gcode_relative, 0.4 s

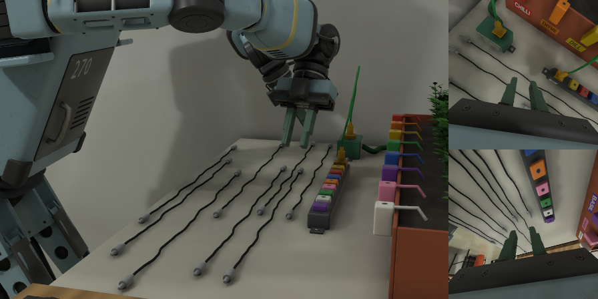R 555 -102 131, -17 -45 -88, 94 -34 0, 26. L 568 216 109, 52 11 -85, 24 -97 2, 26. Base. Camera 606 -1312 386, -15 96 -22, 99 15 0

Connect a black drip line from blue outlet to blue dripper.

T1 G91 G1 X-1.6 Y-45.5 Z-51.2 A-15.5 B5.6 C10.0 S26.2
T2 G91 G1 X-5.8 Y-8.8 Z2.1 A-2.0 B7.2 C-11.1 S26.2
